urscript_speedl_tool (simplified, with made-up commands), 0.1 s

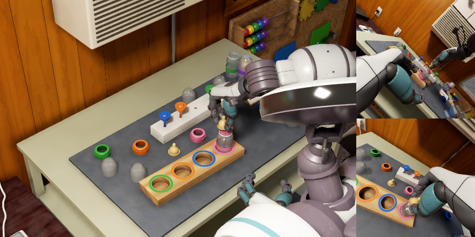R 144 1105 1266, 0 100 0, -60 0 80, 21, tips 21 35 154, 30 76 155, 6 78 155. L 257 1135 1042, 17 22 96, 98 0 -17, 68, tips 21 -14 153, 30 -102 155, 6 -102 154. Base. Camera 1269, 1 66 76, 100 -1 0

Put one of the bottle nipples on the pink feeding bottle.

right: speedl(in_tool([-0.013, 0.004, -0.001, 0.00, 0.00, 0.00]), a=5)
right: rq_move(242)
right: set_thumb([0.000, 0.000, 0.000])
right: set_index([0.000, 0.000, 0.000])
right: set_middle([0.000, 0.000, 0.000])
left: speedl(in_tool([0.000, 0.000, 0.000, 0.00, 0.00, 0.00]), a=5)
left: rq_move(109)
left: set_thumb([0.000, 0.000, 0.000])
left: set_index([0.000, 0.000, 0.000])
left: set_middle([0.000, 0.000, 0.000])
set_base([0.000, 0.000, 0.00])
